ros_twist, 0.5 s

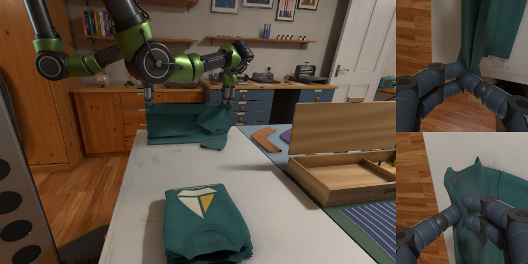R 643 -175 164, 13 21 -97, -53 -82 -24, 0, tips 0 -8 142, 12 8 144, -12 7 144. L 366 5 164, 13 21 -97, -52 -82 -24, 0, tips 0 6 142, 12 -7 144, -12 -7 144. Base. Camera -39 -719 362, 64 67 -37, 73 -68 3

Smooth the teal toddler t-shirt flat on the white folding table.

right_twist: {linear: {x: -0.016, y: -0.023, z: -0.037}, angular: {x: 0.09, y: -0.07, z: 0.00}}
right_gripper: {position: 0.000}
right_thumb: {thumb_x: 0.000, thumb_y: 0.000, thumb_z: 0.000}
right_index: {index_x: 0.000, index_y: 0.000, index_z: 0.000}
right_middle: {middle_x: 0.000, middle_y: 0.000, middle_z: 0.000}
left_twist: {linear: {x: -0.017, y: -0.023, z: -0.039}, angular: {x: 0.09, y: -0.06, z: -0.01}}
left_gripper: {position: 0.000}
left_thumb: {thumb_x: 0.000, thumb_y: 0.000, thumb_z: 0.000}
left_index: {index_x: 0.000, index_y: 0.000, index_z: 0.000}
left_middle: {middle_x: 0.000, middle_y: 0.000, middle_z: 0.000}
cmd_vel: {linear: {x: 0.000, y: 0.000}, angular: {z: 0.000}}
